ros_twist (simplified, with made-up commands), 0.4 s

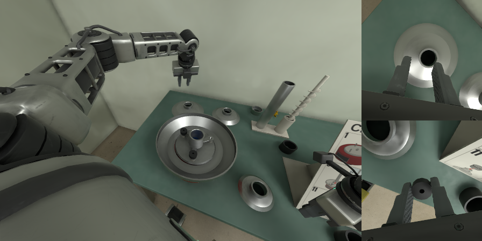R 356 -205 95, 0 0 -100, 81 -58 0, 26. L 584 363 191, 25 24 -94, 70 -71 1, 32. Base. Head 35 45. Camera 107 47 494, 58 41 -71, 57 -82 0

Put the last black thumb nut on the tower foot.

right_twist: {linear: {x: 0.034, y: 0.209, z: 0.123}, angular: {x: -0.01, y: 0.00, z: 1.89}}
right_gripper: {position: 0.001}
left_twist: {linear: {x: 0.000, y: 0.000, z: 0.000}, angular: {x: 0.00, y: 0.00, z: 0.00}}
left_gripper: {position: 0.032}
cmd_vel: {linear: {x: 0.000, y: 0.000}, angular: {z: 0.000}}
head: {pan: 0.00, tilt: 0.00}
